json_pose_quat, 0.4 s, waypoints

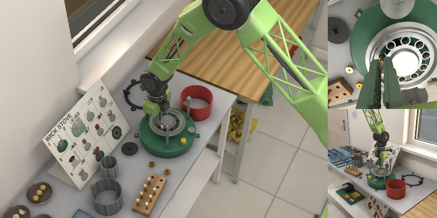R 831 -21 102, 0 0 -100, -8 -100 0, 7. Base. Camera 246 925 1445, 33 -57 -75, -86 -51 0
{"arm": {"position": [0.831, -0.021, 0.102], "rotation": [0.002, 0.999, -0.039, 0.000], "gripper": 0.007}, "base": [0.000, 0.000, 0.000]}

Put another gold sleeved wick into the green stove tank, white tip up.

{"arm": {"position": [0.831, -0.021, 0.083], "gripper": 0.006}}
